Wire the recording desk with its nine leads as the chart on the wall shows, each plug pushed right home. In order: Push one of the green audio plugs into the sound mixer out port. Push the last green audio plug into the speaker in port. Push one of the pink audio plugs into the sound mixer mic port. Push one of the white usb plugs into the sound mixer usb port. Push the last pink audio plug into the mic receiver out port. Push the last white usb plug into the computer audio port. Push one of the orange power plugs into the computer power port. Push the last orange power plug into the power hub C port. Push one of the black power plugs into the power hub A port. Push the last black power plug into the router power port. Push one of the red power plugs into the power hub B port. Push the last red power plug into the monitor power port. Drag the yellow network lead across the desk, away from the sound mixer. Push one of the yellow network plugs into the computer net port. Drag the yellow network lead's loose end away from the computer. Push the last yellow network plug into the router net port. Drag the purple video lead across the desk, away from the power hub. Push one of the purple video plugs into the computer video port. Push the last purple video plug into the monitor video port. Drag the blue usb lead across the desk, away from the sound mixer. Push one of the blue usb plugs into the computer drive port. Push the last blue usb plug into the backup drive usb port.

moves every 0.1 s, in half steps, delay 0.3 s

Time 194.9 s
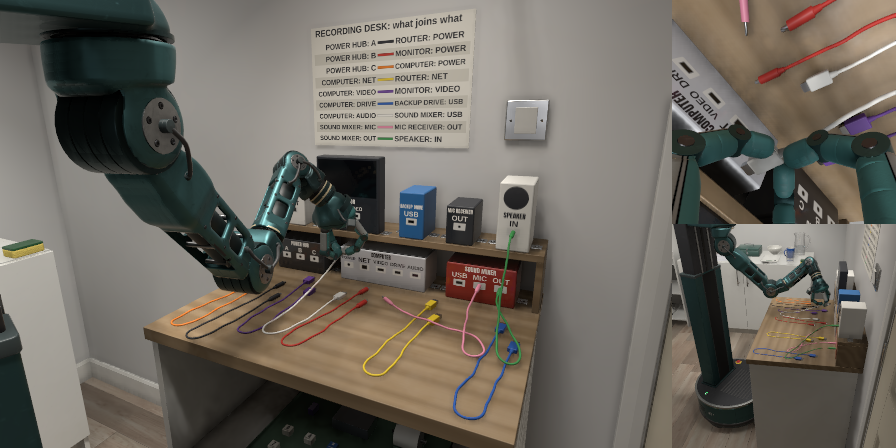C515 R502579493514597521401513509013t500482637i508504631m485509637e458565433

R584464441495496504500
R595488438493496503500
R599496440495496501500
R598500442495496501500
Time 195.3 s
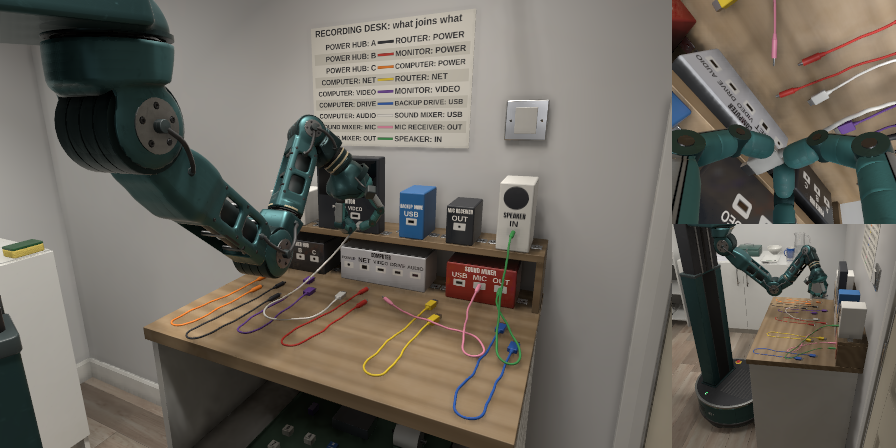C515 R511566484512598518401511506013t500482637i508504631m485509637e465560435

R596500441496496502500
R597500439496496502500
R598502442496496502500
R593518449495496501500
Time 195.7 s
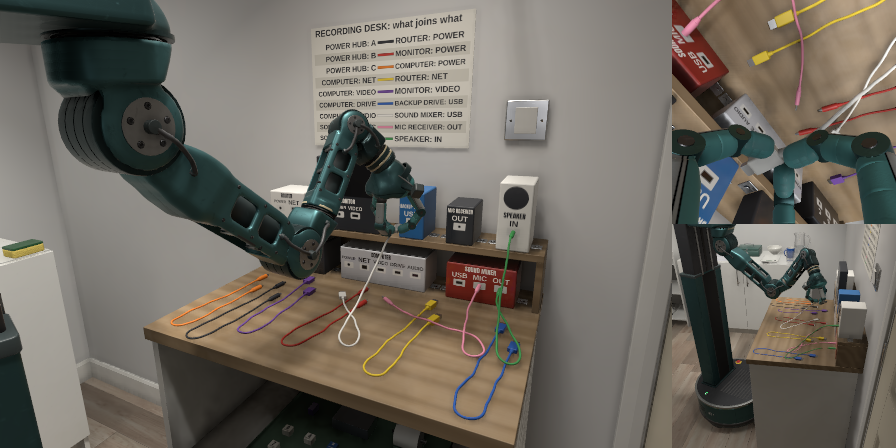C515 R531565472509598515400509502013t500482637i508504631m485509637e478558429

R585540460495496501500
R558574481
R533596503499498502500
R513602517
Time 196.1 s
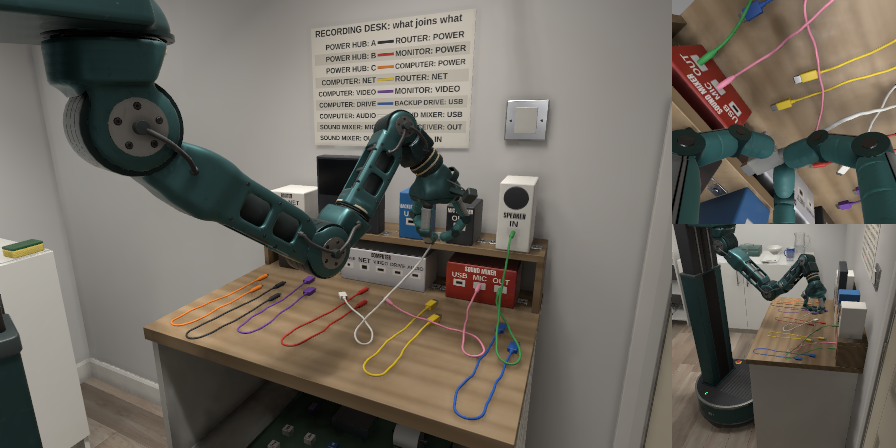C515 R552569459506599511400506499013t500482637i508504631m485509637e492555421

R507592520498500499500
R504578521498500499500
R508560521
R512542526
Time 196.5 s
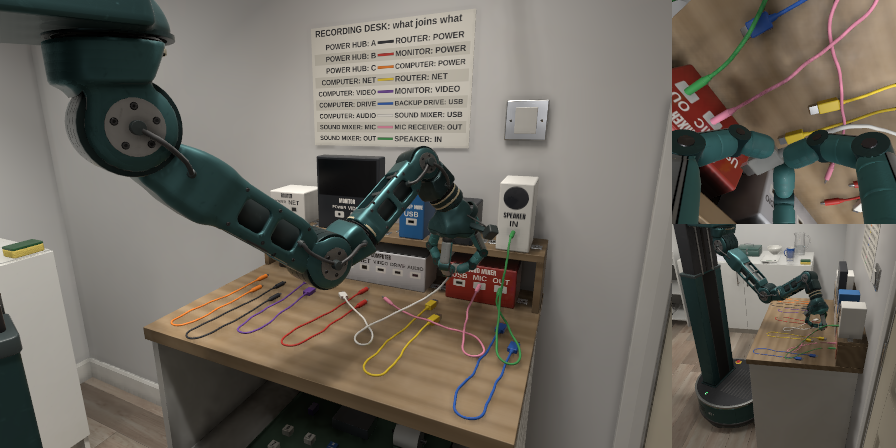C515 R557585460505599510400505498013t500482637i508504631m485509637e491558418

R515528530
R510514522
hold
R501500503
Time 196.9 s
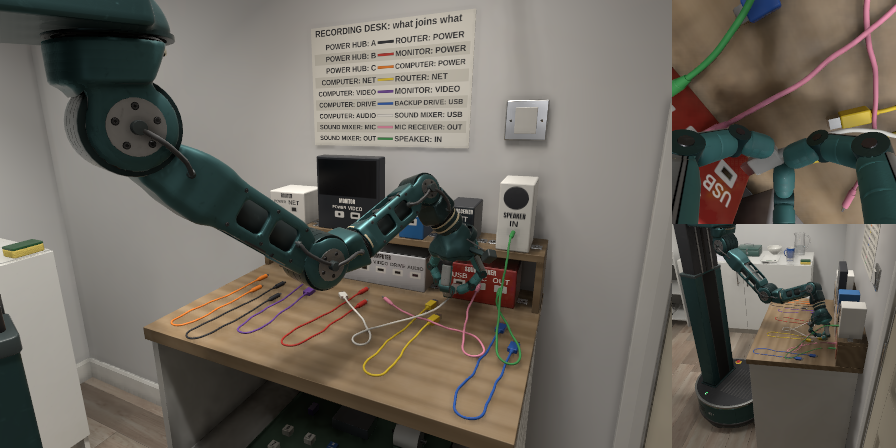C515 R559597465504599509400505498013t500482637i508504631m485509637e489559419

R500498500
hold
R502500504500498500500
R506500510
